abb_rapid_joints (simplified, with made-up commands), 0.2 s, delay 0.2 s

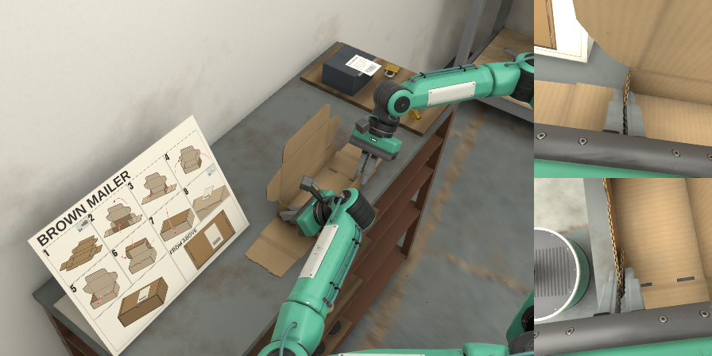R joints 88 37 -86 98 106 -69 -37, 596 -63 863, -4 49 -87, 100 7 0, 7. L joints 76 38 -81 115 30 -84 80, 665 136 853, 77 5 -63, 6 -100 0, 2. Torso joints 477. Base. Camera 157 809 1891, 44 -52 -74, -76 -65 0
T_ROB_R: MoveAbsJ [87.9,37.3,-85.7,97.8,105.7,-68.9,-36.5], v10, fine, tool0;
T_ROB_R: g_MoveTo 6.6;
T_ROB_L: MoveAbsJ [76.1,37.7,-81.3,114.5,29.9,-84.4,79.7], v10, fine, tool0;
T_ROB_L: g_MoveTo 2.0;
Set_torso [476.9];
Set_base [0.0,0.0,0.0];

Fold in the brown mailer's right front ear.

T_ROB_R: MoveAbsJ [87.7,37.8,-85.3,97.8,106.4,-69.4,-37.5], v20, fine, tool0;
T_ROB_R: g_MoveTo 15.6;
T_ROB_L: MoveAbsJ [75.7,37.5,-81.8,114.4,28.5,-84.5,80.4], v20, fine, tool0;
T_ROB_L: g_MoveTo 0.4;
Set_base [-0.1,0.1,0.0];
